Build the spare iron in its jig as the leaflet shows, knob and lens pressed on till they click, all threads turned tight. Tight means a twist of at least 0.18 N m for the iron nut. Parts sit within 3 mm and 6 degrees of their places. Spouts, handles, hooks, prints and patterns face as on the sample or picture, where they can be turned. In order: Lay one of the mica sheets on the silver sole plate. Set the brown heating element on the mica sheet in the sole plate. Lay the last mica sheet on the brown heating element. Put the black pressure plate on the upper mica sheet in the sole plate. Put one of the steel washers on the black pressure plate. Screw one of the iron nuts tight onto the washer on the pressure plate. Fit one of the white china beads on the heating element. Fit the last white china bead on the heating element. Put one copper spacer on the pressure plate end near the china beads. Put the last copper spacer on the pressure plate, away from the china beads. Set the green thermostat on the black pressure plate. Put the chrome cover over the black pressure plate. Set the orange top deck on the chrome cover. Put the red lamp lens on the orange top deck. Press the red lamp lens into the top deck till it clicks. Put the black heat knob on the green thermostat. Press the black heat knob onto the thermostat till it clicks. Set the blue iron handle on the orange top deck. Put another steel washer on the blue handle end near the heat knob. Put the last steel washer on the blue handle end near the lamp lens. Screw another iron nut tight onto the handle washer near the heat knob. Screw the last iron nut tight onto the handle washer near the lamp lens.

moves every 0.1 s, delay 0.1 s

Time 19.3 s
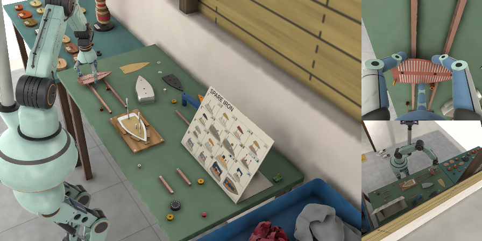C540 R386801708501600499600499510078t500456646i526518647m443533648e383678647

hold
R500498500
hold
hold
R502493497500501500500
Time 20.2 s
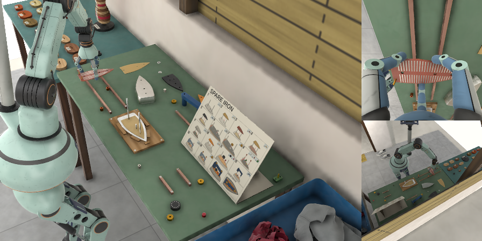C540 R390792702501600499600499499078t500456646i526518647m443533648e385671641

R530482460500520500500
R531484459499520500500
R531485460499521500500
R531486459499521500500
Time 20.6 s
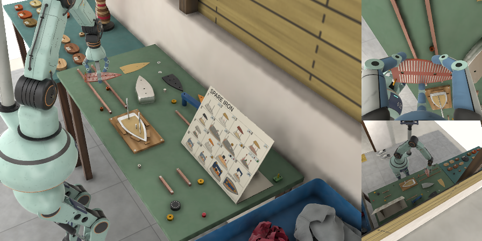C540 R405784682500600499594500465078t500456646i526518647m443533648e391658624

R531487459499520499500
R531486459499521499500
R531486459499521500500
R531486459499521500500
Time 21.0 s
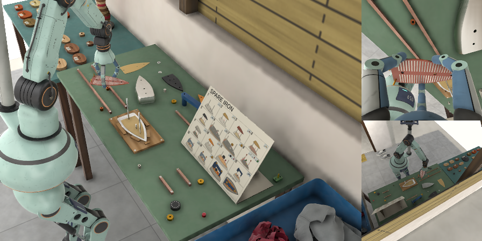C540 R417778666500600499580500440078t500456646i526518647m443533648e394653614

R531486459499520499500
R532486459499521499500
R531486459499521499500
R531487459499520499500
